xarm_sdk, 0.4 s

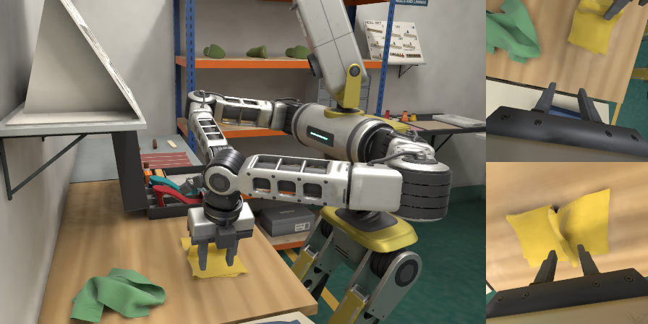R 379 -17 48, 1 1 -100, -12 -99 -1, 40. L 471 198 123, -3 -29 -96, -99 10 0, 43. Base. Camera 710 824 531, -40 -87 -30, -91 41 2
right.set_servo_cartesian([378.8, -17.0, 48.1, -179.5, -0.3, -7.2])
right.set_gripper_position(308)
left.set_servo_cartesian([470.7, 198.3, 122.9, 180.0, -17.0, -95.8])
left.set_gripper_position(328)
base.move(0.0, 0.0, 0.0)

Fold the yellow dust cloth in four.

right.set_servo_cartesian([385.5, -19.3, 39.4, -180.1, 0.1, -7.2])
right.set_gripper_position(277)
left.set_servo_cartesian([470.8, 198.3, 122.5, 180.1, -17.0, -96.0])
base.move(0.1, 0.0, 0.0)
